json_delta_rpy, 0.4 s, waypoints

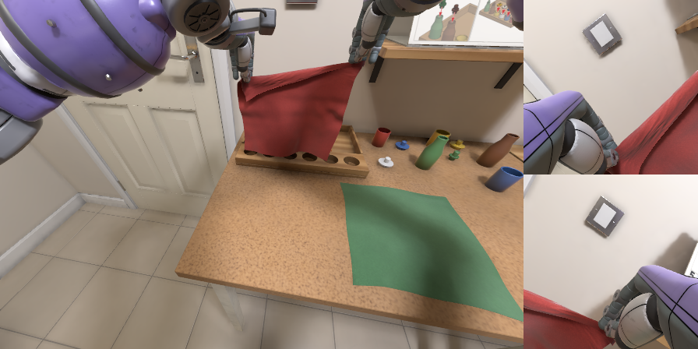R 641 -112 290, 42 -1 -91, 91 -2 42, 0, tips 14 51 120, 23 52 124, 4 56 126, -12 49 122. L 648 104 249, 42 -1 -91, -91 3 -42, 0, tips 14 -46 122, 17 -57 125, 4 -55 124, -12 -51 122. Base. Head 8 42. Camera 214 12 361, 74 10 -67, 14 -99 0

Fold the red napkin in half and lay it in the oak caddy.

{"right": {"position": {"x": 15.7, "y": 0.0, "z": -6.5}, "thumb": {"thumb_x": 4.3, "thumb_y": 18.2, "thumb_z": -9.7}, "index": {"index_x": -3.0, "index_y": -14.3, "index_z": -6.8}, "middle": {"middle_x": 1.2, "middle_y": -9.9, "middle_z": -4.9}, "ring": {"ring_x": 0.0, "ring_y": 0.9, "ring_z": 0.0}}, "left": {"position": {"x": 15.9, "y": 0.6, "z": -6.4}, "rotation": {"roll": -0.1, "pitch": 0.4, "yaw": 0.0}, "thumb": {"thumb_x": 5.1, "thumb_y": -23.6, "thumb_z": -12.6}, "index": {"index_x": 2.8, "index_y": 18.5, "index_z": -7.7}, "middle": {"middle_x": 0.6, "middle_y": 7.3, "middle_z": -3.8}, "ring": {"ring_x": 0.0, "ring_y": -0.7, "ring_z": -0.1}}, "base": {"forward": 0.4, "left": -0.2, "turn_left": 0.0}}
